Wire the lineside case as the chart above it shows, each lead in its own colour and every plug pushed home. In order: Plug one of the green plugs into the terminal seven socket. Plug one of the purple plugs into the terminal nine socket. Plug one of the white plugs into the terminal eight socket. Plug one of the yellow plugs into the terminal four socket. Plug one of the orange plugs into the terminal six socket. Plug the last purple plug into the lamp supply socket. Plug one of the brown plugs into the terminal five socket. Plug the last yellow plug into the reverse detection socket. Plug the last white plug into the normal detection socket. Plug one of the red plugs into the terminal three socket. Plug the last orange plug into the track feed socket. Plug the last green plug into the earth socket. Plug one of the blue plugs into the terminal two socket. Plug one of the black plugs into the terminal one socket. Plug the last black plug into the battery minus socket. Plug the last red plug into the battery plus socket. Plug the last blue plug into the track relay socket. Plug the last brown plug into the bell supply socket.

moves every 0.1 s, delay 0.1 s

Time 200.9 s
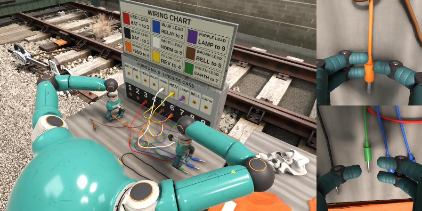C538 R527703405501600501563499578021t500481630i512518631m488519630e569634343 L439714492501600500430501429005t500512628i512491629m488489630e367645474

L500486500500485500500
L501482500500476500500
L502480500500468501500t500478483i500520487m500522487e502490500
L503479500500465501500
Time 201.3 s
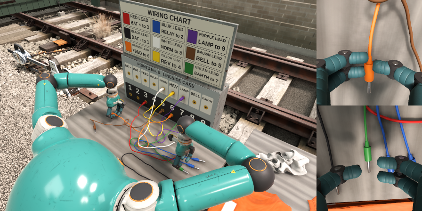C538 R527703405501600501563499578021t500481630i512518631m488519630e569634343 L440708492501600501452501412005t500512628i512491630m488489630e366643474

L504480499500465501500
L504481499500465500500
L505480500500465500500
L505480500500465501500
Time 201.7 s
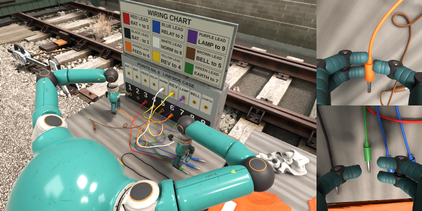C538 R527703405501600501563499578021t500481630i512518631m488519630e569634343 L441699492500600501504501400005t500512628i512492630m488489631e368639474

L506480500500465501500
L507481500500465500500
L507482500501465500500
L507482499501465500500e509492502
